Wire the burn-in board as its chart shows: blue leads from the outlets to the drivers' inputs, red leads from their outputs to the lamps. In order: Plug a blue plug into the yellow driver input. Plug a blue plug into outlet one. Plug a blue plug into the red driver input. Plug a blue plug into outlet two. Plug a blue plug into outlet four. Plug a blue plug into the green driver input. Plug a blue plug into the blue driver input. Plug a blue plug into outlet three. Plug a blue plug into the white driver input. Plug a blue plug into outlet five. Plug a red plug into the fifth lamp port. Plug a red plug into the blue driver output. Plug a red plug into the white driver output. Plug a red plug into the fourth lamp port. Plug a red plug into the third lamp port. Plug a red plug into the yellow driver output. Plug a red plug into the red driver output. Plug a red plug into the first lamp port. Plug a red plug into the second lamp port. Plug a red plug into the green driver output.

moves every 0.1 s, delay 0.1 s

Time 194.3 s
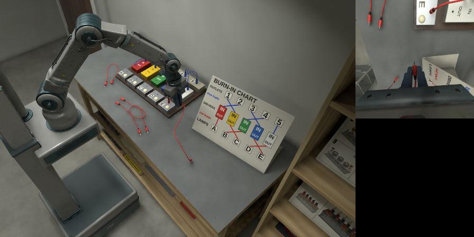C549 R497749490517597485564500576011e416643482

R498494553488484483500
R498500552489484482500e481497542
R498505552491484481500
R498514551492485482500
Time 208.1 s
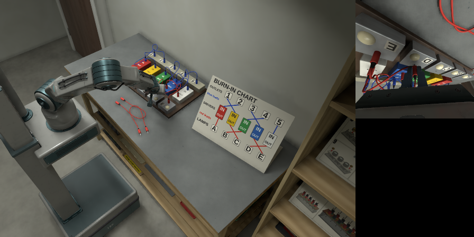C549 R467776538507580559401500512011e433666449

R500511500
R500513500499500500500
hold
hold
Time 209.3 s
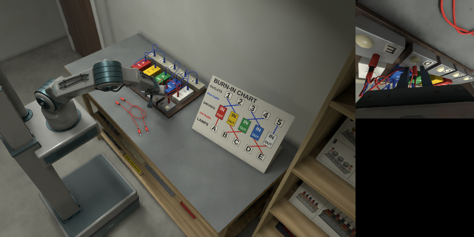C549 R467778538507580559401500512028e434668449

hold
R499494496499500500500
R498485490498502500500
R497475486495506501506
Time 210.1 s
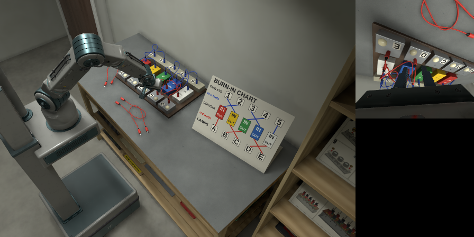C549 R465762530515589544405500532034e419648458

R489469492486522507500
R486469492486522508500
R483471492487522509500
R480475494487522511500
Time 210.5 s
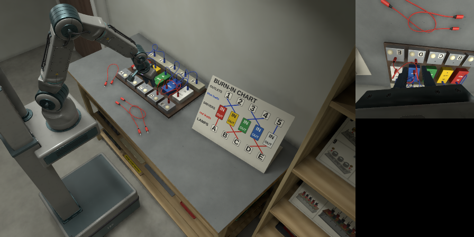C549 R460749527515597520420500560034e399633479

R475479495488521512500
R472485497489521513500
R468491498490522513500
R467497500492522514500
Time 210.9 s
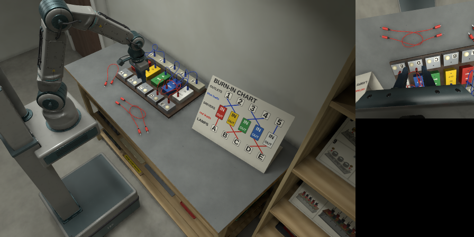C549 R449741525501600501444500583034e390629485

R467503502493521515500
R468509503494521515500
R469514504495521516500
R470518504497521516500
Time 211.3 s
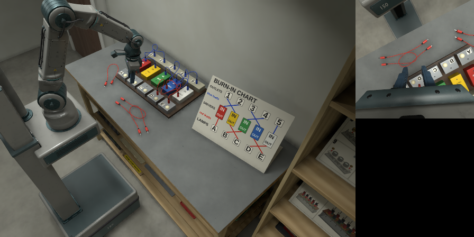C549 R435743526479598494473500596034e391630488

R473521505498521516500e524510501
R475523505499521516500
R477525504500521516500
R480527504502522516500
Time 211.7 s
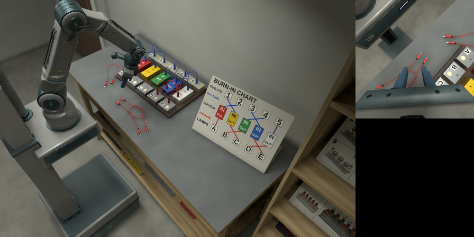C549 R423752528456590502504500600034e400634489

R483529504503522516500
R486531503505521515500
R488532503506521514500
R490532502507521514500
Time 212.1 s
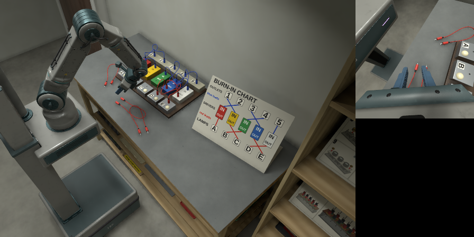C549 R416765529441577523535500594034e414642488

R493532501507521514500
R495529501507519512500
R497523501507515508500
R498515501505510505500
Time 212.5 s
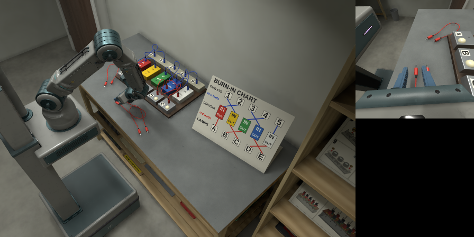C549 R413778530437562547561500580034e431657479

hold
hold
hold
hold
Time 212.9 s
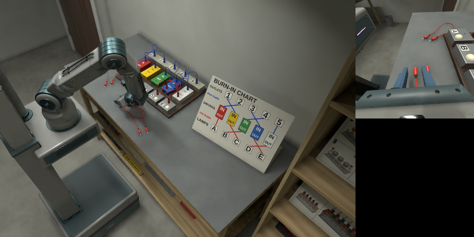C549 R413780530439558553565500576034e436663474

R496508503500499500490
R493515506
R493519507500499500500
R496519504
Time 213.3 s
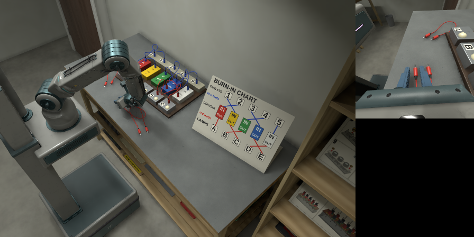C549 R411784532438558552565500576024e438666475

R498515502
R500510500499500499500
R500505500
hold
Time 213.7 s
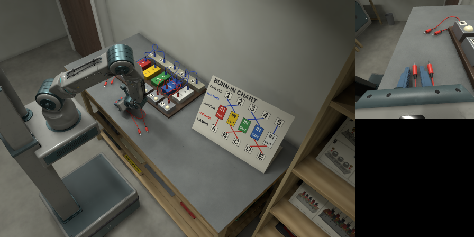C549 R410790532438559552564500577024e441671476

R500502500500500500500
hold
hold
R500501500
R500499500
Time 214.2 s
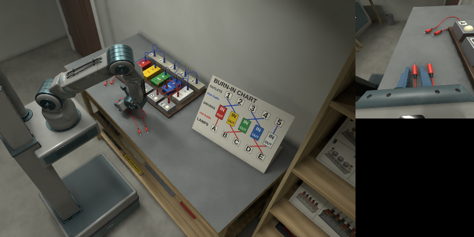C549 R410790532438559552564500577024e441671476

hold
hold
hold
R500500500500500500476
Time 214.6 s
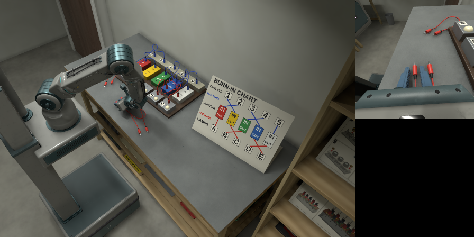C549 R410789532438559552564500577024e441671476

hold
hold
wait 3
R500489500497499496500
R500476499494498493500e476464508
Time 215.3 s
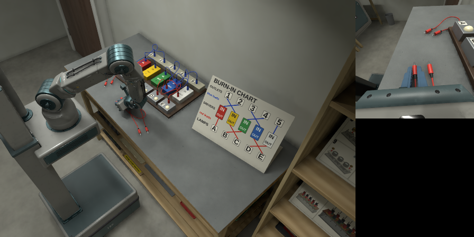C549 R410789532438559552564500577011e441671476

R501461496491495488500
R504452493489490485500
R505450491489485484500
R506452489490482484500
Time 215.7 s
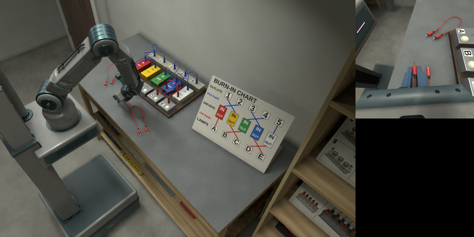C549 R412774531446574539558499581011e423649482

R508454486491480484500
R508454486492479484500
R508454487494480484500
R509455486495480483500
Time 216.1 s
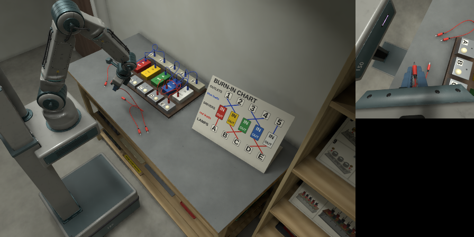C549 R414754526458590515533499594011e395631487

R508455486496480483500
R508455487497480483500
R508455487499480483500
R508454486501480482500
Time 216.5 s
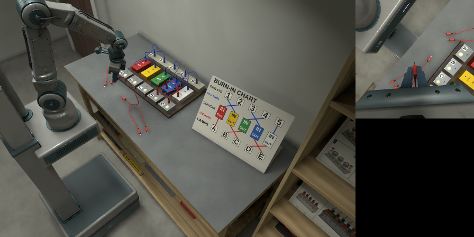C549 R418735520480598501504500600011e369624483

R509455485502480483500
R510456483503480483500
R514457480504480484500
R517458475505479485500
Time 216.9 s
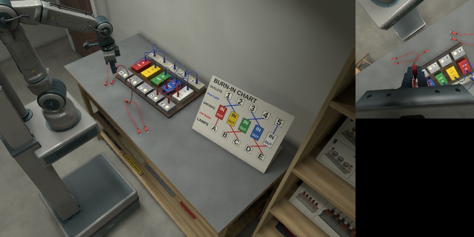C549 R422716513506600502474499597011e345625477

R522462467505479486500
R527467461506480488500
R531474456505482492500
R534483452503484495500e518496498
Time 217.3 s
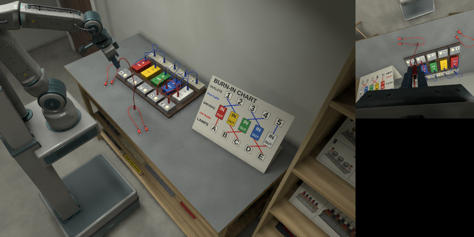C549 R431699500523596516446499584011e333627470

R536492450501486497500e530493503
R536497450501488498500
R537502451500489499500
R538507455500488499500
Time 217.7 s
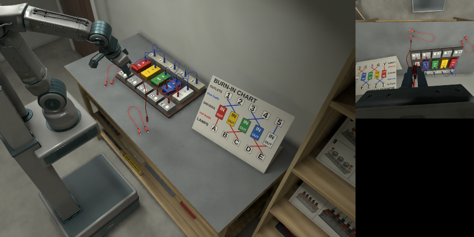C549 R446694479524594525429499571011e345625470

R537519473501486499500
R533531495502485498500
R519537522503487497500
R504536542504491497500
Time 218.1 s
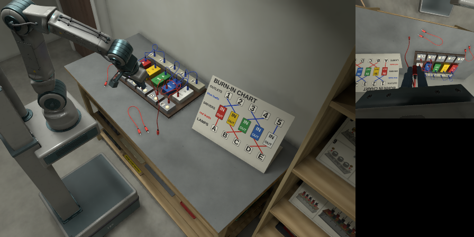C549 R461702467520593531417499555011e368624475

R495534553504494497500
R492533555503495497500
R492533554503495498500
R491532554504496499500
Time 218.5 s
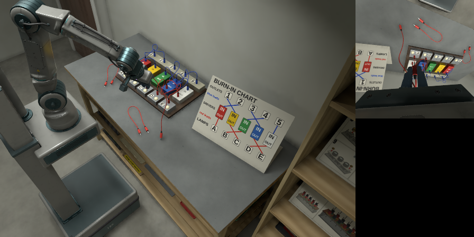C549 R461717487520591538411500546011e372624477

R492532554504496499500
R492532554504496498500
R492532554504495498500
R492531554504495498500
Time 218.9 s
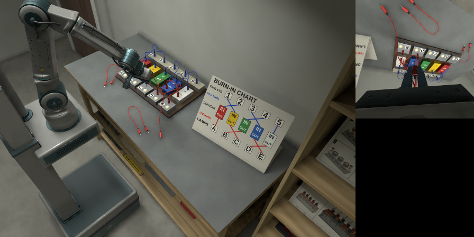C549 R458731510519588543409500540011e377625482

R492532554504496498500
R492532553504496499500
R492532553504495499500
R493532553504495498500
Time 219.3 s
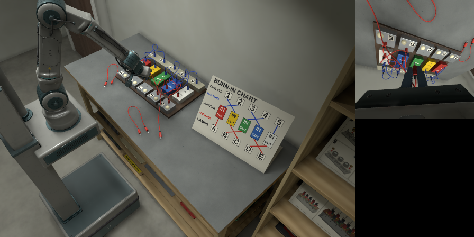C549 R454745533518585549406500534011e387629490

R493537546504496498500
R494541537505497499500
R498538522504499499500
R500530509503500499500
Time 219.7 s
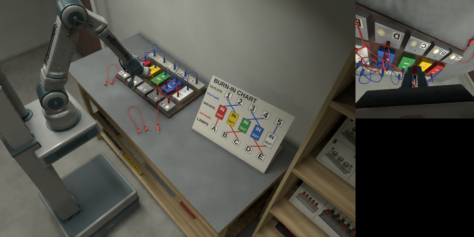C549 R451761552516582554404500529011e401637500

R500516502502500499500
R500505500
hold
hold
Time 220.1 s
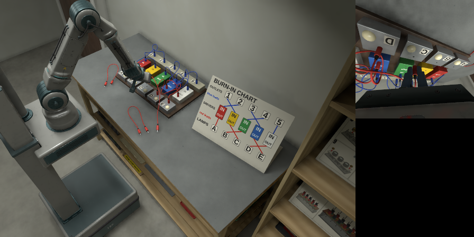C549 R451769554517581556404500528011e408642504

hold
hold
hold
hold
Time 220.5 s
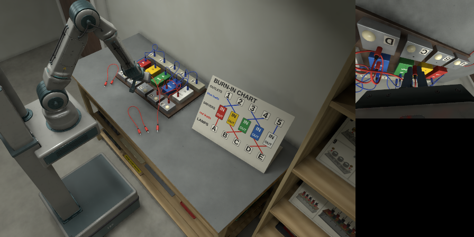C549 R451769554517581556404500529011e408642504

R501506500
R501512500
R501513500
R500510500
